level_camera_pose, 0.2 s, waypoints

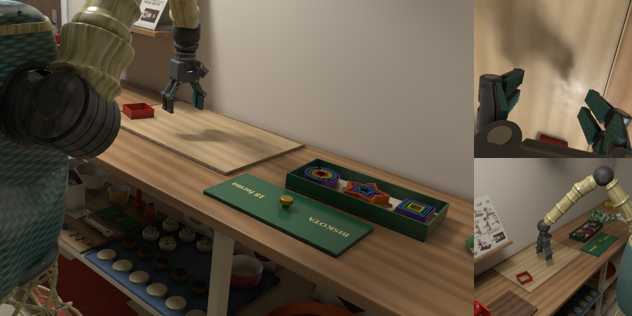R -127 444 1489, 0 100 0, -80 0 -60, 94. Base. Camera 533, 3 37 93, 100 -9 0
R468611622500600500420500440094 B500500500

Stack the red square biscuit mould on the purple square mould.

R457611631500600500419500441094
